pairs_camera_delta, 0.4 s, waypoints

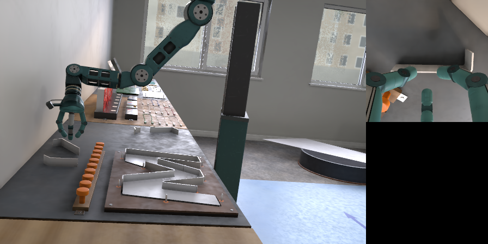R -439 49 1391, -11 98 19, -25 -21 95, 37, tips 0 -27 153, 23 13 153, -23 13 153. Base. Camera 422, 11 -98 -19

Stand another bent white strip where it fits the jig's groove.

position x=-10 y=+13 z=+7 rotation rx=-0.1 ry=+0.0 rz=+0.5 grip=+1 thumb thumb_x=+0 thumb_y=+0 thumb_z=+0 index index_x=+0 index_y=+0 index_z=+0 middle middle_x=+0 middle_y=+0 middle_z=+0 | base forward=+0 left=+0 turn_left=+0.0
